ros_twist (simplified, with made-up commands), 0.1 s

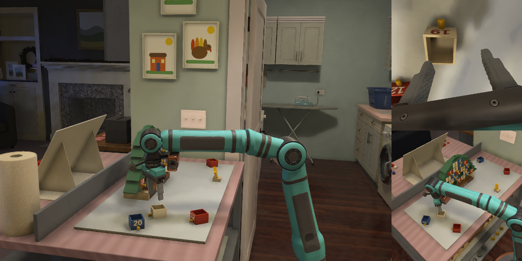R 682 260 96, -4 -9 -100, 82 -57 2, 66. Base. Camera 72 1576 638, 31 -93 -19, -95 -32 2

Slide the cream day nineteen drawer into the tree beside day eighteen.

twist: {linear: {x: -0.014, y: 0.034, z: -0.044}, angular: {x: 0.11, y: -0.10, z: -0.47}}
gripper: {position: 0.066}
cmd_vel: {linear: {x: 0.000, y: 0.000}, angular: {z: 0.00}}
